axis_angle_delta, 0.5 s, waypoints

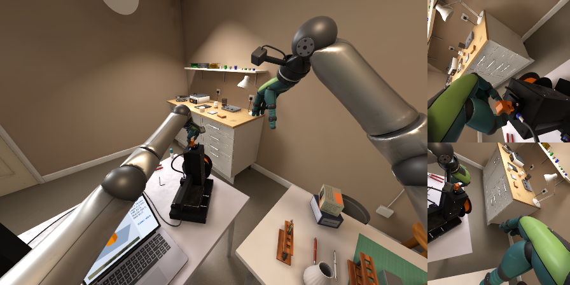R 580 -167 580, 0 0 -100, 99 17 0, 96, tips 15 -12 123, 21 106 124, 4 106 125, -13 107 122, -28 104 102. L 819 109 367, 18 29 -94, -84 54 1, 11, tips 15 -29 124, 15 -65 125, 7 -45 63, -10 -43 56, -22 -41 51. Camera 141 -1 738, 87 -1 -49, -1 -100 0

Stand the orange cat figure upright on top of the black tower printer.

right position: 0.0 0.0 0.0
left position: 0.0 0.0 0.3; gripper: 2.0; thumb: 0.0 0.8 0.0; index: 0.0 -0.8 0.0; middle: 0.0 0.1 0.9; ring: 0.0 0.4 0.7; little: 0.1 0.2 0.6
